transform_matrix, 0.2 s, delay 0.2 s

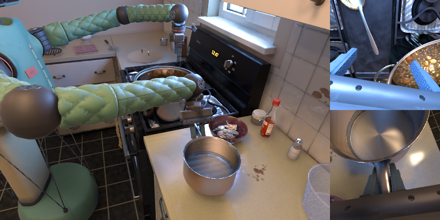R 890 -447 102, 9 -55 -83, -99 -16 0, 20. L 868 100 232, 0 0 -100, 0 -100 0, 110. Camera 732 -1010 635, 5 83 -56, 100 -6 0
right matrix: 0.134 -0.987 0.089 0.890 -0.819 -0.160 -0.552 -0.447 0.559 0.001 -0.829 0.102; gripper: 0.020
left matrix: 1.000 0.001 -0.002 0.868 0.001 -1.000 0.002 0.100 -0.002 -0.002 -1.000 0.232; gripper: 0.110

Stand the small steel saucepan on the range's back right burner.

right matrix: 0.176 -0.976 0.129 0.888 -0.771 -0.219 -0.599 -0.445 0.612 0.006 -0.791 0.110; gripper: 0.000
left matrix: 1.000 0.001 -0.003 0.868 0.001 -1.000 0.003 0.100 -0.003 -0.003 -1.000 0.232
